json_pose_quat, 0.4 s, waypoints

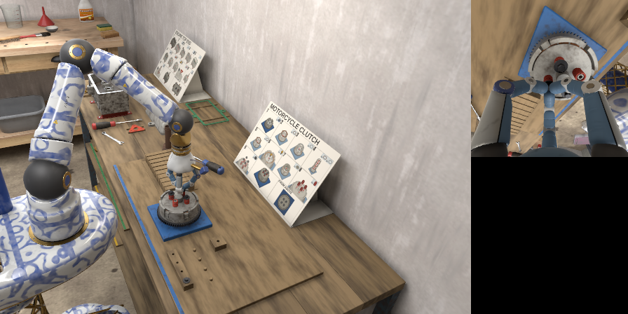R 434 -43 119, 0 0 -100, -99 14 0, 4, tips 0 -12 133, 8 4 133, -8 4 133. Base. Camera -36 -923 919, 51 66 -56, 82 -57 7
{"arm": {"position": [0.434, -0.043, 0.119], "rotation": [0.000, 0.654, -0.756, 0.002], "gripper": 0.004, "thumb": [0.000, -0.012, 0.133], "index": [0.008, 0.004, 0.133], "middle": [-0.008, 0.004, 0.133]}, "base": [0.000, 0.000, 0.000]}

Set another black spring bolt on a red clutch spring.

{"arm": {"position": [0.433, -0.040, 0.121], "rotation": [0.000, 0.440, -0.898, 0.002], "gripper": 0.005, "thumb": [0.000, 0.004, 0.119], "index": [-0.012, -0.007, 0.114], "middle": [0.012, -0.007, 0.114]}}
